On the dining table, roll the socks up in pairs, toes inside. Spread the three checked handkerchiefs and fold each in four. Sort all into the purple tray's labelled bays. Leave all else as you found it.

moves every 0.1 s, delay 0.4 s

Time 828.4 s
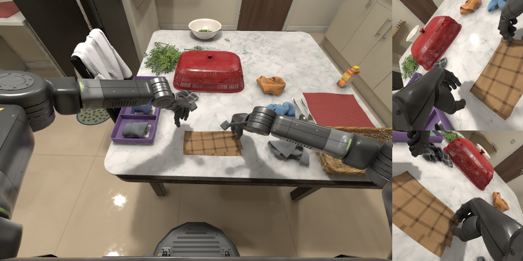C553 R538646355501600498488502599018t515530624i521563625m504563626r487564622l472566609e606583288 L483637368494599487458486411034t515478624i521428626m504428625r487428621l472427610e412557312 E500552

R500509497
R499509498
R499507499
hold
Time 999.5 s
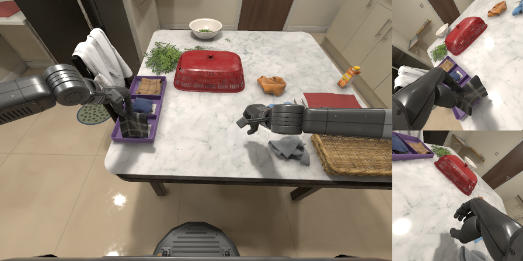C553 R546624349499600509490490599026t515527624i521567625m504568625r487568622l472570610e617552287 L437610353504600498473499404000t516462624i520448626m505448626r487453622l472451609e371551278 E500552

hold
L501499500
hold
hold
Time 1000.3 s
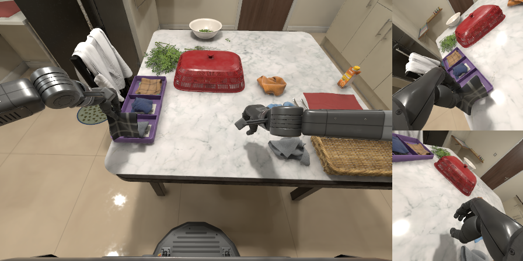C553 R545624348499599510490489599026t515527624i521567625m504568625r487568622l472570610e617552288 L429610352503600498488499401000t516462624i520448626m505448626r487453622l472451609e368551273 E500552

L501499499
hold
hold
B502500500
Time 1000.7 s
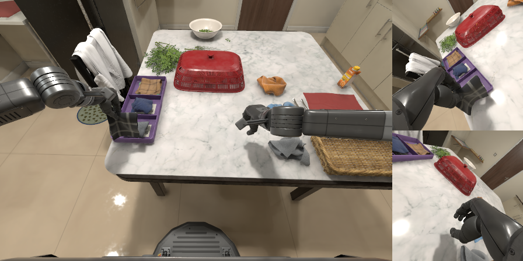C553 R545624348499599511490489599026t515527624i521567625m504568625r487568622l472570610e617552287 L429610352503600498488499401000t516462624i520448626m505448626r487453622l472451609e368551273 E500552

B510500500
R500500500 B522500500
B533500500
B543500499
B550500499
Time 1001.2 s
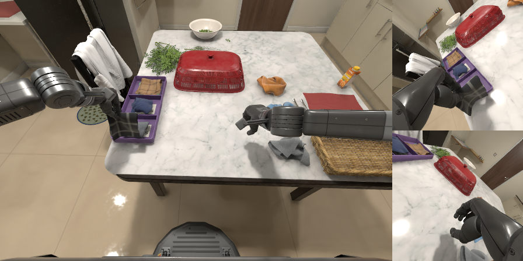C552 R545623349499599511490489599026t515527624i521567625m504568625r487568622l472570610e617552289 L429609353503600499488499401000t516462624i520448626m505448626r487453622l472451609e369551275 E500552

B555500499
B557500499
B557500499
B552500500
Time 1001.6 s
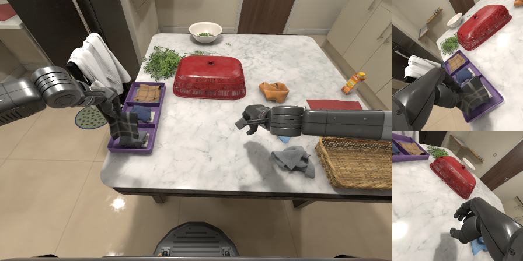C552 R545624349499599511490489599026t515527624i521567625m504568625r487568622l472570610e617553286 L429610353503600498488499401000t516462624i520448626m505448626r487453622l472451609e369551272 E500552

B545500500
B539500500
B529500499
B516500500
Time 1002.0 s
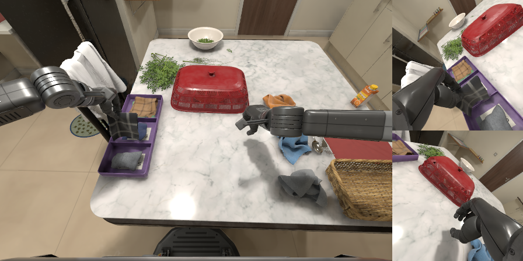C553 R545624348499599510490490599026t515527624i521567625m504568625r487568622l472570610e617552284 L429610352503600498488498401000t516462624i520448626m505448626r487453622l472451609e368551270 E500552

hold
hold
hold
hold
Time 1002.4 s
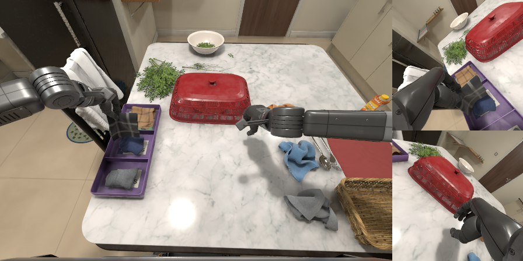C553 R545624347499599510490490599026t515527624i521567625m504568625r487568622l472570610e617552285 L429610351503600498488498401000t516462624i520448626m505448626r487453622l472451609e368551270 E500552

hold
hold
hold
hold
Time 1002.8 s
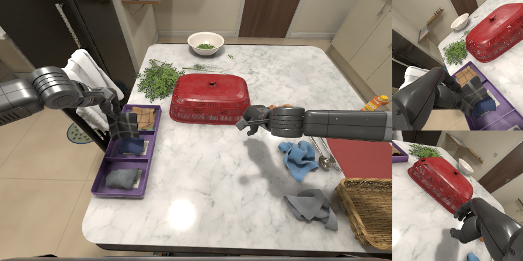C552 R545623348499599511490489599026t515527624i521567625m504568625r487568622l472570610e617552288 L429609352503600499488499401000t516462624i520448626m505448626r487453622l472451609e368551274 E500552

hold
hold
hold
hold
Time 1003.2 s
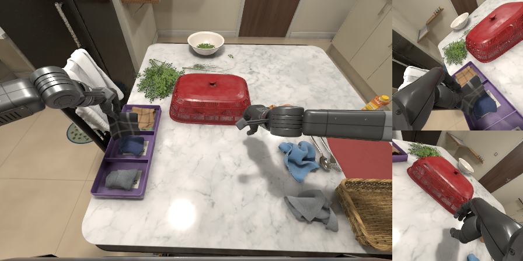C553 R545624348499599510490490599026t515527624i521567625m504568625r487568622l472570610e617552287 L429610352503600498488498401000t516462624i520448626m505448626r487453622l472451609e369551273 E500552

hold
hold
hold
hold
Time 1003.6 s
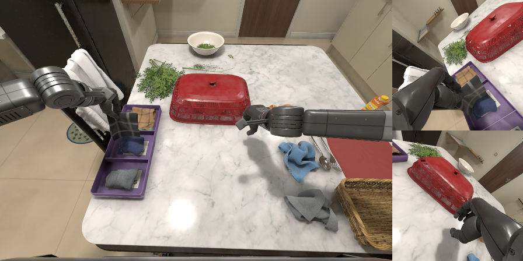C553 R545624348499599511490489599026t515527624i521567625m504568625r487568622l472570610e617552287 L429610352503600498488499401000t516462624i520448626m505448626r487453622l472451609e368551273 E500552

hold
hold
hold
hold
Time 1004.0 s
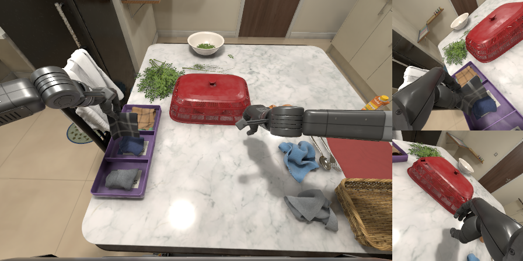C553 R545624348499599511490489599026t515527624i521567625m504568625r487568622l472570610e617552287 L429610352503600498488499401000t516462624i520448626m505448626r487453622l472451609e368551273 E500552

hold
L500504502498500500500
L500510506495499501500
L501513508494499501500
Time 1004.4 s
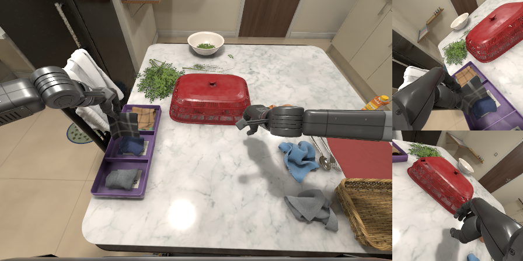C553 R545624348499599511490489599026t515527624i521567625m504568625r487568622l472570610e617552287 L429610352503600498488499401000t516462624i520448626m505448626r487453622l472451609e368551273 E500552

L501514509494499501500
L500516510494500501500
L500517511495500502500
L500517512496500502500
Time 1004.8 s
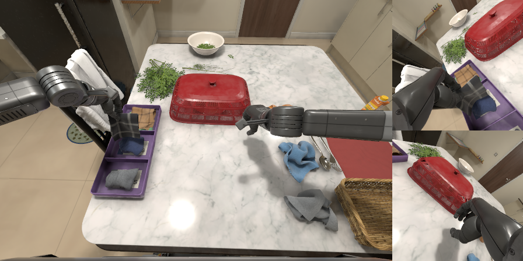C553 R545624348499599511490489599026t515527624i521567625m504568625r487568622l472570610e617552287 L429613354503600493489493401000t516462624i520448626m505448626r487453622l472451609e370552277 E500552

L501516512496500502500
L501513512497500501500
L501511512498500501500
L500509512499500501500
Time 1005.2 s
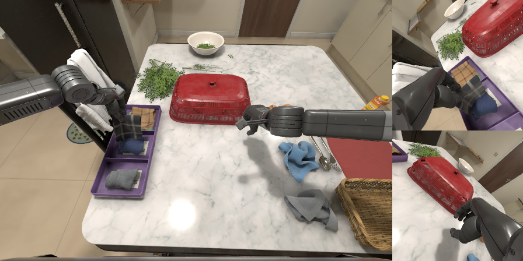C553 R545624348499599511490489599026t515527624i521567625m504568625r487568622l472570610e617552287 L429620359501599485489485402000t516462624i520448626m505448626r487453622l472451609e375554283 E500552

L500508512499500501500
L500507512499500501500
L501507512499500501500
L501506512499500501500
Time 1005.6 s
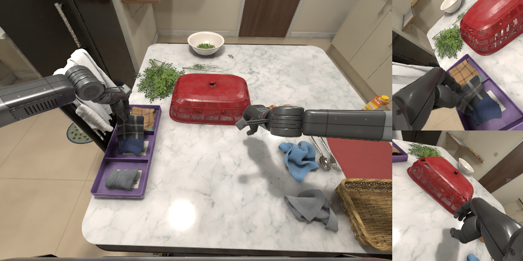C553 R545624348499599510490489599026t515527624i521567625m504568625r487568622l472570610e617552287 L429626364499598481489481402000t516462624i520448626m505448626r487453622l472451609e379556289 E500552

L500506513498500501500e512500512
L500506514
L501506514498500500500
L500507513498500500500
